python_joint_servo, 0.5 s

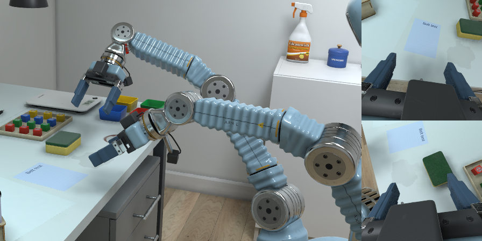R joints 65 17 31 44 16 95 -71, 452 -566 869, 58 36 -73, 53 -85 0, 94. L joints -54 41 0 65 -22 37 13, 520 -301 844, 54 -60 -59, -74 -67 0, 94. Torso joints 212. Camera 976 755 1320, -50 -81 -32, -86 51 6
right.servo_j([1.138, 0.305, 0.539, 0.762, 0.285, 1.658, -1.237])
right.gripper.move(0.094)
left.servo_j([-0.935, 0.723, 0.001, 1.130, -0.387, 0.646, 0.222])
left.gripper.move(0.094)
torso.move(0.212)

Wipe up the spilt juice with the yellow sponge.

finish()
